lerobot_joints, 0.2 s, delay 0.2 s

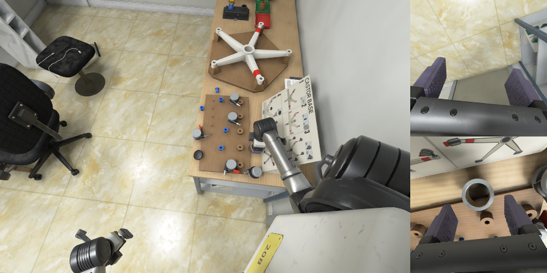R joints -16 5 36 95 11 -86 114, 209 -476 83, -5 -1 -100, -51 86 2, 75. L joints 7 26 -31 102 26 -94 33, 393 217 168, 0 0 -100, 0 -100 0, 94. Torso joints 625. Base. Head -52 66. Camera 197 -47 951, 25 -32 -91, -79 -62 0
{"right_j1.pos": -16.3, "right_j2.pos": 4.8, "right_j3.pos": 35.7, "right_j4.pos": 94.8, "right_j5.pos": 11.0, "right_j6.pos": -86.3, "right_j7.pos": 114.2, "right_grip.pos": 80, "left_j1.pos": 7.4, "left_j2.pos": 25.8, "left_j3.pos": -31.0, "left_j4.pos": 101.6, "left_j5.pos": 25.9, "left_j6.pos": -94.1, "left_j7.pos": 32.9, "left_grip.pos": 100, "t1.pos": 625.3, "forward.pos": 0.0, "left.pos": 0.0, "turn_left.pos": 0.0, "pan.pos": -52.0, "tilt.pos": 66.0}

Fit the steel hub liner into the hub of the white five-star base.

{"right_j1.pos": -15.9, "right_j2.pos": 5.1, "right_j3.pos": 35.9, "right_j4.pos": 88.2, "right_j5.pos": 11.2, "right_j6.pos": -80.2, "right_j7.pos": 112.4, "right_grip.pos": 80, "left_j1.pos": 7.4, "left_j2.pos": 25.8, "left_j3.pos": -31.0, "left_j4.pos": 101.6, "left_j5.pos": 25.9, "left_j6.pos": -94.1, "left_j7.pos": 32.9, "left_grip.pos": 100, "t1.pos": 625.3, "forward.pos": 0.0, "left.pos": 0.0, "turn_left.pos": 0.0, "pan.pos": -51.9, "tilt.pos": 66.0}
